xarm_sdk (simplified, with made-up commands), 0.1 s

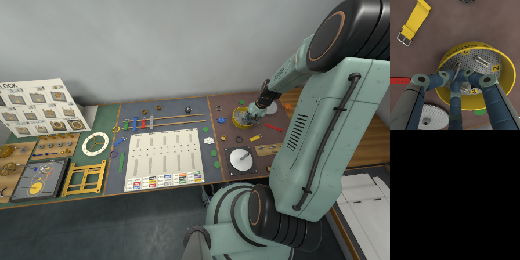R 407 -165 846, 1 0 -100, 86 51 0, 0, tips 0 -9 146, 6 5 144, -5 5 144. Base. Head -6 63. Camera 35 203 1510, 45 -5 -89, -11 -99 0
arm.set_servo_cartesian([406.9, -165.0, 845.7, 179.8, 0.4, 120.4])
arm.set_gripper_position(0)
arm.move_thumb(0.0, -9.4, 145.9)
arm.move_index(6.0, 4.6, 143.9)
arm.move_middle(-5.4, 4.6, 144.2)
base.move(0.0, 0.0, 0.0)
head.move(-6.0, 62.8)

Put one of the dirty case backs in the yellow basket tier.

arm.set_servo_cartesian([407.9, -165.1, 842.7, 179.8, 0.4, 120.4])
arm.move_thumb(0.0, 2.3, 139.8)
arm.move_index(-4.4, -3.2, 136.4)
arm.move_middle(5.4, -3.4, 136.4)
base.move(0.0, 0.2, 0.0)
